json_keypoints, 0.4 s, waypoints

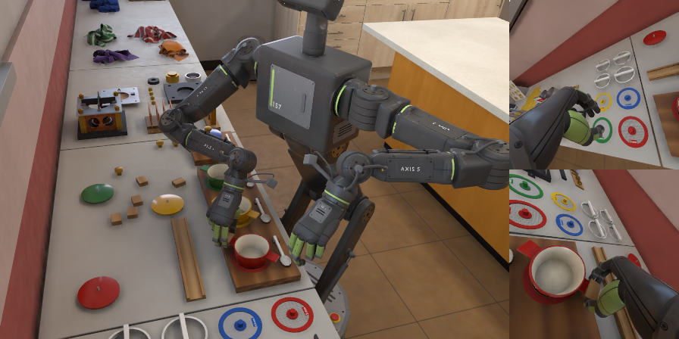R 365 51 64, -1 -1 -100, 94 35 -1, 34, tips 14 21 124, 24 70 125, 6 70 125, -10 43 56, -22 42 51. L 385 336 229, 0 0 -100, -100 0 0, 23, tips 15 -28 124, 24 -66 126, 6 -65 125, -10 -40 66, -21 -39 59. Base. Camera 978 764 936, -58 -59 -56, -73 68 4
{"right": {"points": [366.5, 51.6, 184.2, 339.9, 41.1, 64.5, 390.5, 60.2, 63.8], "thumb": [14.5, 21.2, 124.5], "index": [23.6, 70.2, 125.0], "middle": [6.1, 70.3, 125.5], "ring": [-10.3, 42.8, 56.1], "little": [-22.2, 41.6, 50.7]}, "left": {"points": [385.1, 336.4, 349.4, 363.2, 336.3, 229.5, 406.1, 336.5, 229.3], "thumb": [15.2, -27.7, 123.8], "index": [24.0, -65.8, 125.6], "middle": [6.4, -65.5, 125.1], "ring": [-10.0, -39.9, 65.9], "little": [-21.5, -39.3, 59.5]}, "base": [0.0, 0.0, 0.000]}

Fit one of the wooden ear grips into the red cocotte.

{"right": {"points": [360.7, 59.9, 184.1, 340.8, 52.4, 64.4, 377.7, 65.5, 63.9], "thumb": [16.5, 38.2, 120.4], "index": [22.8, 62.4, 123.4], "middle": [5.6, 63.1, 123.1], "ring": [-10.7, 42.3, 55.9], "little": [-21.8, 41.6, 50.6]}, "left": {"points": [385.0, 336.3, 349.5, 362.8, 336.2, 229.5, 406.4, 336.4, 229.4], "thumb": [15.4, -27.0, 123.9], "index": [23.9, -66.6, 125.2], "middle": [6.5, -65.4, 125.1], "ring": [-10.4, -40.0, 64.8], "little": [-21.4, -39.6, 59.1]}, "base": [-0.1, 0.0, 0.000]}
